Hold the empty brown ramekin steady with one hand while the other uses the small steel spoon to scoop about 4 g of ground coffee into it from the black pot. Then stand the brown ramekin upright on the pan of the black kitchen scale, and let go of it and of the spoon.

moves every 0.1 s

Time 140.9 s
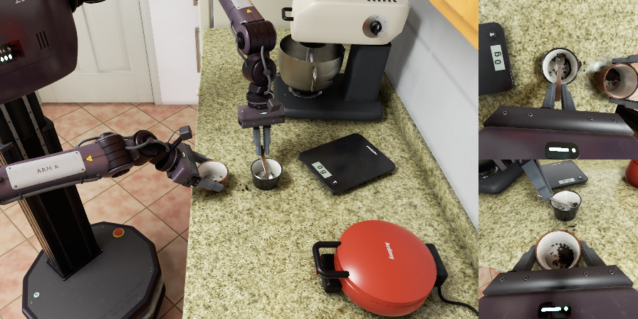C543 R487683433575562523530500405083e378627363 L516676447509593465403500475011e476580531

L498499502483500495500
L497497502483500495500
L496496503484501496500
L491494505488503497500
L486493506493506498500
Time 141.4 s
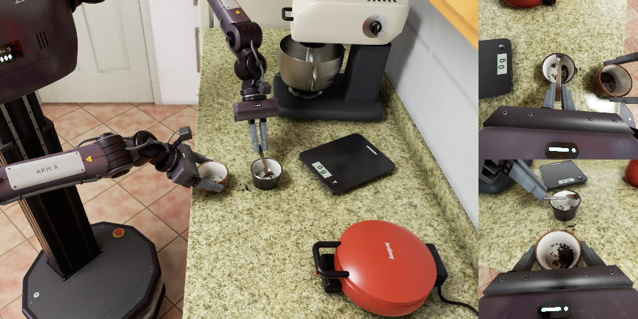C543 R487683433575562523530500405083e378627363 L515674449514578439403500477011e465583545

L479494504497510499500
L473497503500513500500
L470498501502515500500
L470498501502515500500
L471498500501514501500
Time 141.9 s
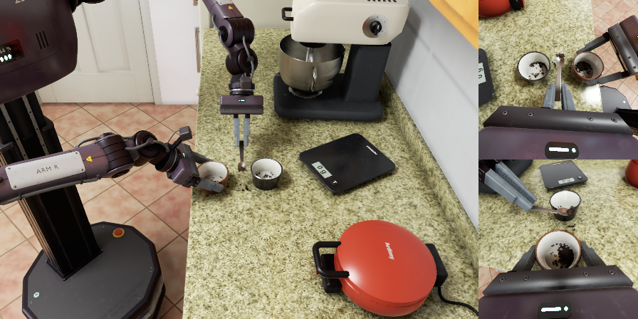C543 R487683433575562523530500405083e378627363 L501673450500577437400501501011e461583549

L472498500502513501500
L476497500505510502500
L481496499508505504500
L487495497512501506500
L492494497515497508500
